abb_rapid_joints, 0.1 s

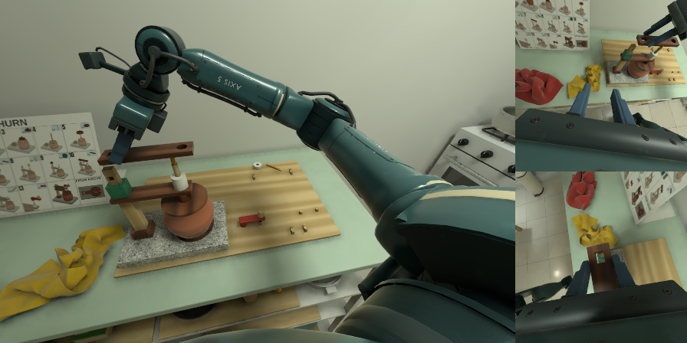R joints 86 25 -64 88 -89 79 -7, 529 1 302, 21 56 -80, 93 -36 -1, 39. L joints 67 78 -23 124 -77 86 12, 400 279 389, 57 -40 -71, -58 -82 0, 36. Torso joints 439. Base. Head -32 39. Camera 102 -46 518, 66 -42 -63, -54 -84 0
T_ROB_R: MoveAbsJ [86.4,25.3,-63.5,88.4,-89.3,78.5,-7.0], vmax, fine, tool0;
T_ROB_R: g_MoveTo 39.3;
T_ROB_L: MoveAbsJ [67.1,78.0,-23.0,123.6,-77.1,85.6,12.4], vmax, fine, tool0;
T_ROB_L: g_MoveTo 36.0;
Set_torso [438.9];
Set_base [0.0,0.0,0.0];
Set_head [-32.3,38.7];

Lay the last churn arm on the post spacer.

T_ROB_R: MoveAbsJ [86.7,22.2,-64.5,85.8,-90.8,77.5,-6.6], vmax, fine, tool0;
T_ROB_R: g_MoveTo 1.2;
T_ROB_L: MoveAbsJ [67.2,77.9,-23.0,123.6,-77.1,85.6,12.5], vmax, fine, tool0;
Set_base [0.0,0.2,0.0];
